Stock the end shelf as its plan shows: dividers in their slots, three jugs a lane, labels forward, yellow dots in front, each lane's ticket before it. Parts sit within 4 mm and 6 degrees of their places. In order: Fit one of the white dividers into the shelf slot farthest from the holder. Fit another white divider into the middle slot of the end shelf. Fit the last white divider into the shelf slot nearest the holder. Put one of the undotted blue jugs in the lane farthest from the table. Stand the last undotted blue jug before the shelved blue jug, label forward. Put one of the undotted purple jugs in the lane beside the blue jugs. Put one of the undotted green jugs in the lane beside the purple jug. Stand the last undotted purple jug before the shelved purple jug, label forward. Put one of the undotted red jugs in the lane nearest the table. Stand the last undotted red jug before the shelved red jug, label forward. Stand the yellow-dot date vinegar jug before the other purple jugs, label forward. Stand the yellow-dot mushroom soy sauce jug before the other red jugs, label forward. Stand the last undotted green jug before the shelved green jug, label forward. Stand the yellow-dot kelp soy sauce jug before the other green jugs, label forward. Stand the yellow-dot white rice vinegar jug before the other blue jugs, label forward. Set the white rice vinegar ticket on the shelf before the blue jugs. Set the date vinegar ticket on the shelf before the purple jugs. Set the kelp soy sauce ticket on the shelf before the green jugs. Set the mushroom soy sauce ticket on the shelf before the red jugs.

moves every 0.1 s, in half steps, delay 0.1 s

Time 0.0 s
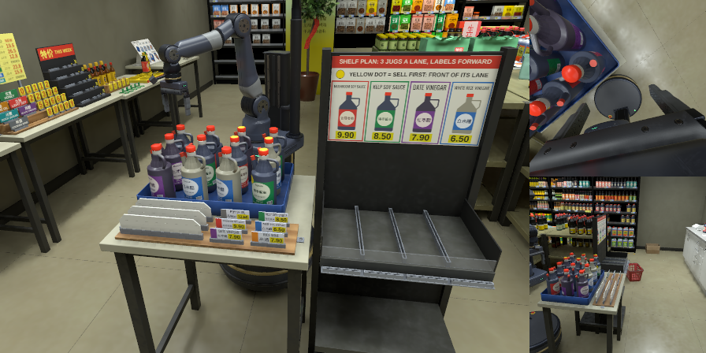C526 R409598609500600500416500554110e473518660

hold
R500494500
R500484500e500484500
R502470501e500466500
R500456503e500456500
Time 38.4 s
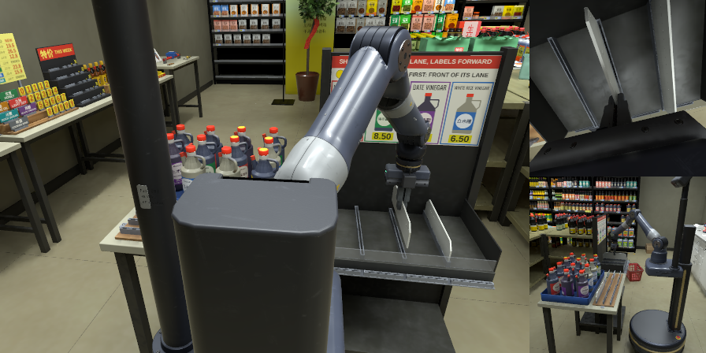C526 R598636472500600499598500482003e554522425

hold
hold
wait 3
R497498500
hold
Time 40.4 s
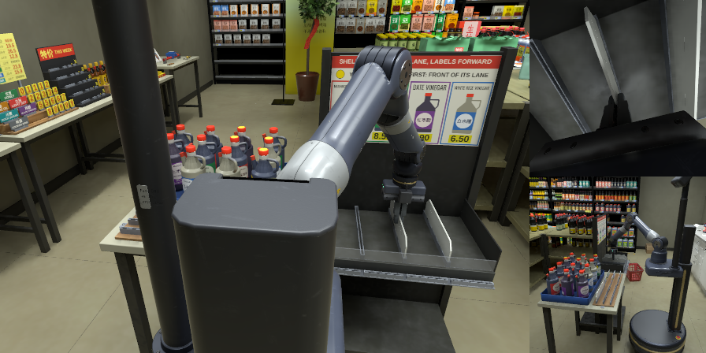C526 R598649475500600499598500482003e557531430

hold
hold
R498500499500502500527
hold
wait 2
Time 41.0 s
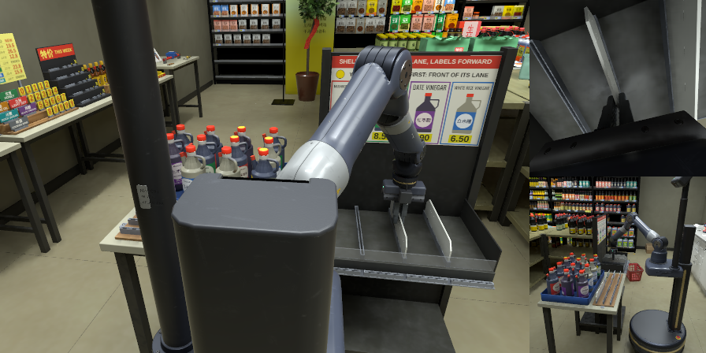C526 R598649475500600499598500481017e558531430

hold
hold
hold
hold
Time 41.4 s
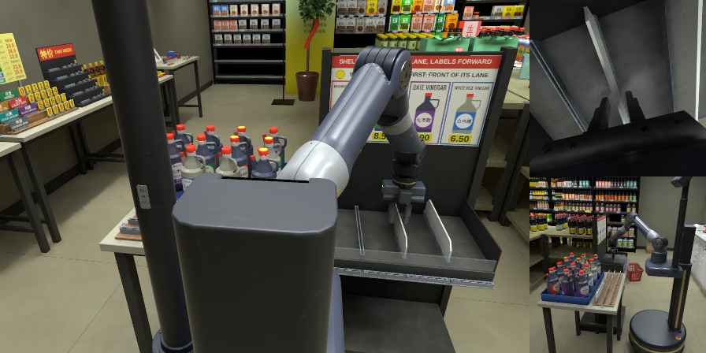C526 R598649475500600499598500481030e558531430

R500482497
R500452497
R481430489500494500500
R448424470500486500500
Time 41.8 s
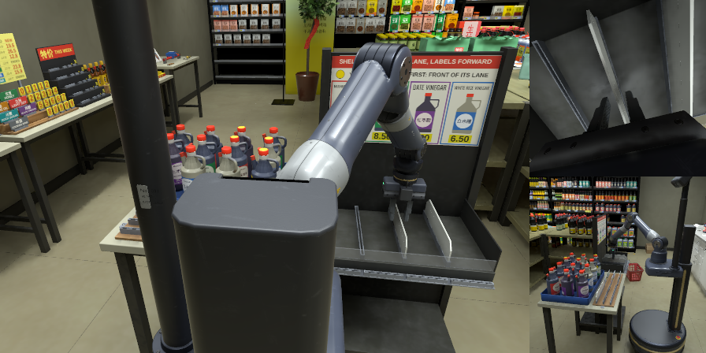C526 R598643474500600499598500482030e555525428

R415436468500480500500
R387464482500476500500
R371486500500474500500
R367496512499472502500
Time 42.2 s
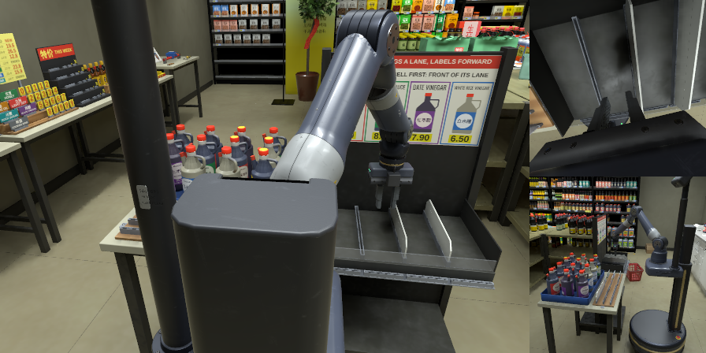C526 R574632470501600500600499500030e540511423

R371500517499468502500
R373502521502466501500
R371502525502466501500
R371504525499466502500
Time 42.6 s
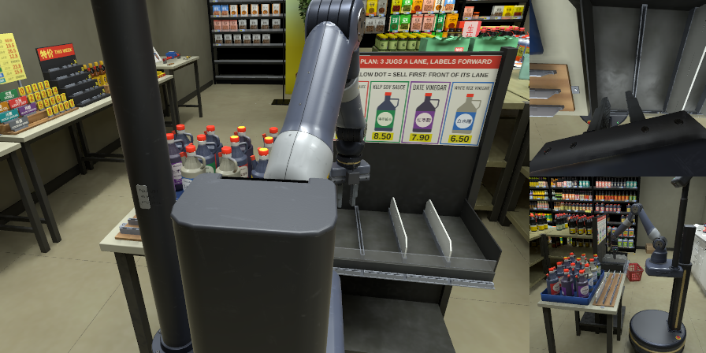C526 R549632474501600500598499521030e526507426

R374504524499464502500
R371504525500462503500
R371502525502462501500
R374504524502464501500
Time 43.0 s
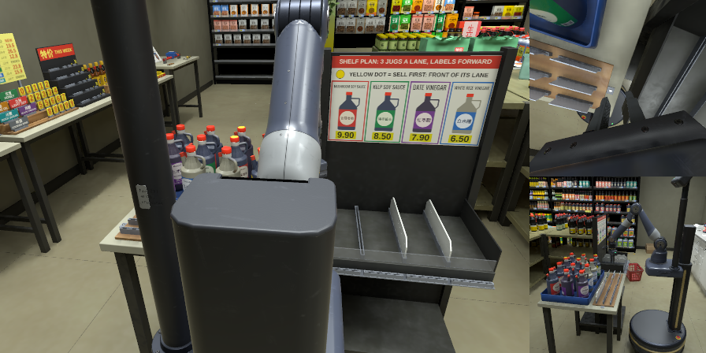C526 R521633480500600499588500547030e511507430

R374504527500464503500
R372504526499462502500
R372504526500462500500
R372504526502462501500
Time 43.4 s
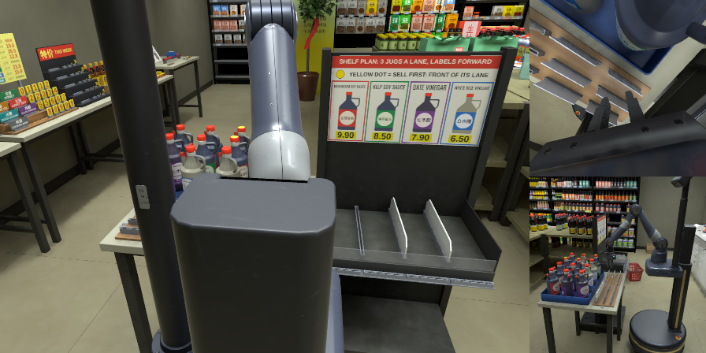C526 R493634485501600499571500570030e496510433

R374504524500464503500
R374502524500466503500
R375502525502468501500
R375504525500468500500
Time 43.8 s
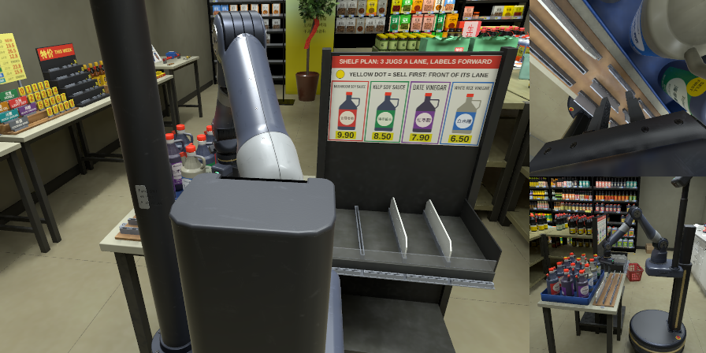C526 R461635492501600500548500588030e482517436

R374504524499470502500
R374502524500472503500
R385502522502476501500
R399502520502480501500
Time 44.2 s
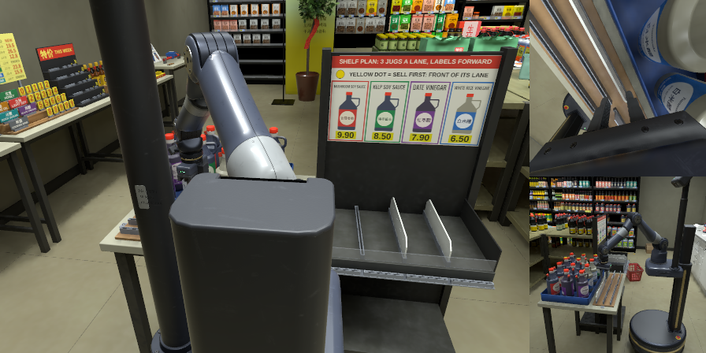C526 R436636497501600500529500596030e467527438

R418502514500484503500
R437500511500488503500
R463500507500494500500
hold
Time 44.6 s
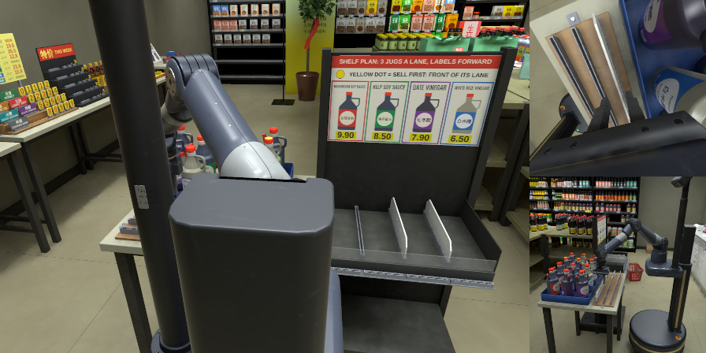C526 R419637500501600499518500598030e460536440

hold
hold
R501498498
hold
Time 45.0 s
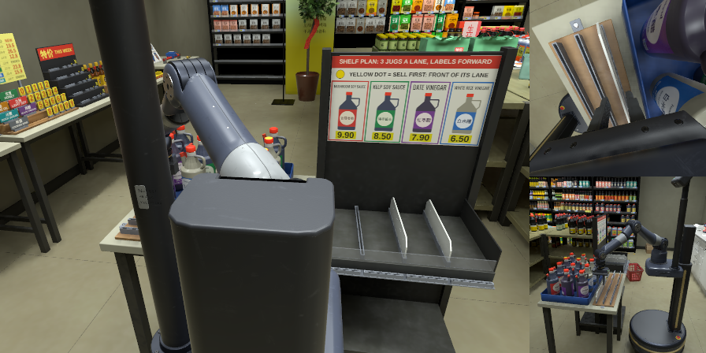C526 R419637500500600499519500598030e460536440

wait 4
R504496498
hold
R504498498
hold
hold
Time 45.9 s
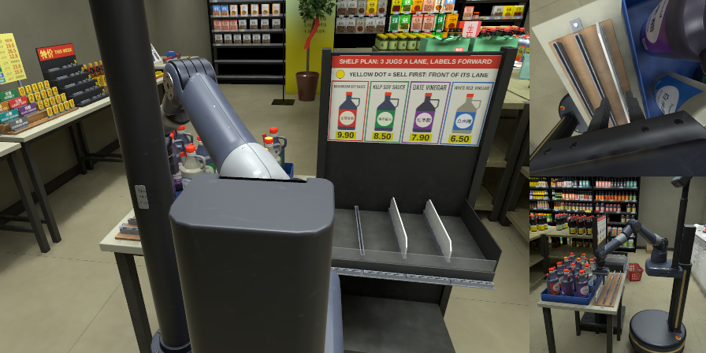C526 R419637500500600499519500598030e460535440

R502518501502500501500
R502538504
R503546502
R502538501
R501524498
